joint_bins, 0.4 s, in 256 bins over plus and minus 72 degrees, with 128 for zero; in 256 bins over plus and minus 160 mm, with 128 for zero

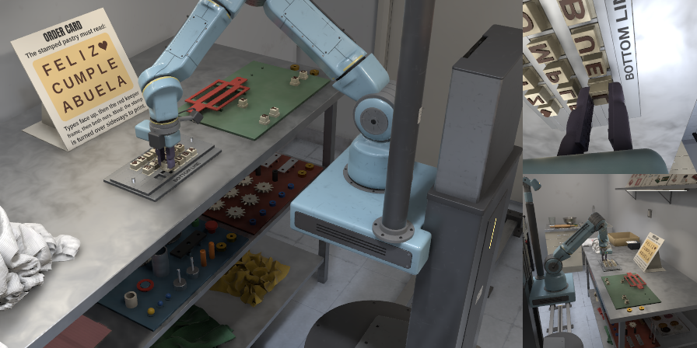R joints -2 46 50 106 -60 59 -32, 463 294 899, -2 0 -100, -100 0 2, 17. Torso joints 501. Base. Camera -457 1304 1739, 46 -70 -55, -84 -54 -1

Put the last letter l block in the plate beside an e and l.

126 129 126 128 127 127 130 36 128 128 128 128
